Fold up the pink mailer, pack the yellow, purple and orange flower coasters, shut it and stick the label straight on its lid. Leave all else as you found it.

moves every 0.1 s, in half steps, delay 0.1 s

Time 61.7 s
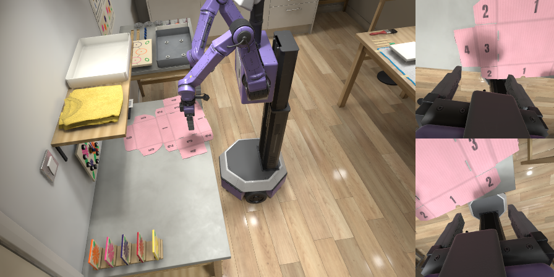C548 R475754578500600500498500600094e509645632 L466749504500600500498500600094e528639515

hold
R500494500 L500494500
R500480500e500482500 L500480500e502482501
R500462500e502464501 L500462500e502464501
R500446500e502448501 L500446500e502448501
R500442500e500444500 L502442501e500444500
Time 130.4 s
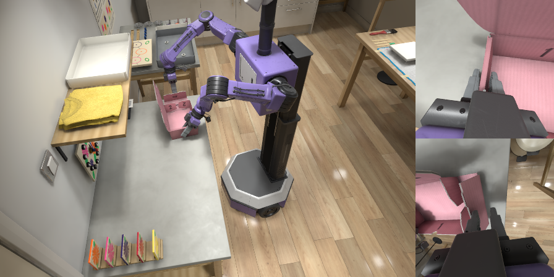C548 R437766589504598480478521595040e492690656 L450781513438573472477517596024e500676477

R507492453482500496500
R510502447478500496500
R511512437478500496500
R514520427480500496492
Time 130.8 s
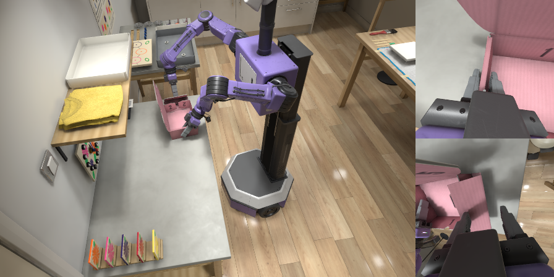C548 R439765581506595471479530593063e491689655 L450781513438573472477517596024e500676477

R515526421490500497500
R515532423500500498500e454496459
R511534441516500502500e449490450
R505536458525500507495e450482444
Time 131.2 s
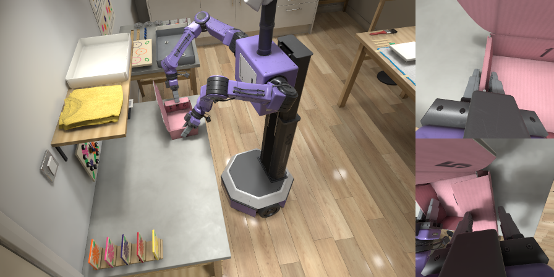C548 R441768569507594466480535592055e486689651 L450781513438573472477517596024e500676477

R492534479532500516500e456472445
R481530492535500524494e460472443
R474526499536502534500e467472450
R475526503534504540493
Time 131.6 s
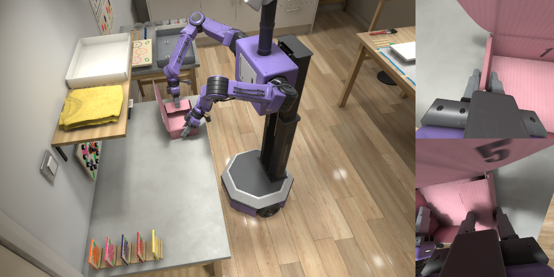C548 R441773565499599483478516596045e479685642 L450781513438573472477517596024e500676477

R479526508521504545500
R485526510507504547490
R490526517494502550500
R496528520488500551490
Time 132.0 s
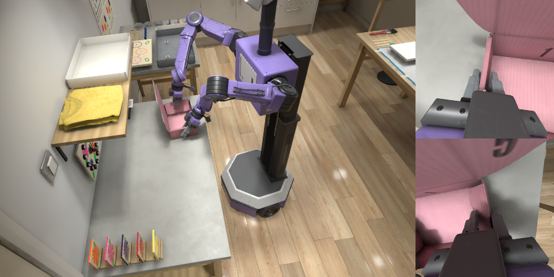C548 R438776566474596495478499598030e476682638 L450781513438573472477517596024e500676477

R496526518488500551500
R496526514488500549500e520552535
R491516509490500549500
R483502506491500547500
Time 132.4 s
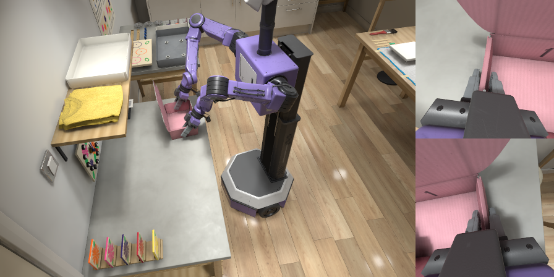C548 R437779568448585488478500597022e479687644 L450781513438573472477517596024e500677477

R483496504494500534500
R487496505496502520487 L496512500
R492498503499502508500 L496514498
hold
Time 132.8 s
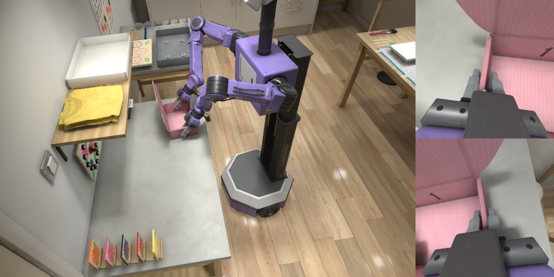C548 R436779568434573484477501597016e481693646 L449781513438573472477517596024e500677477

hold
R494502501
hold
hold
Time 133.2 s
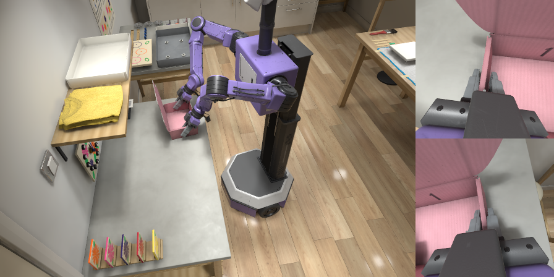C548 R436779568434573484478501597014e481693647 L449781513438573472477517596024e500677477

hold
hold
R494506501506500501506
R496510504510500503500
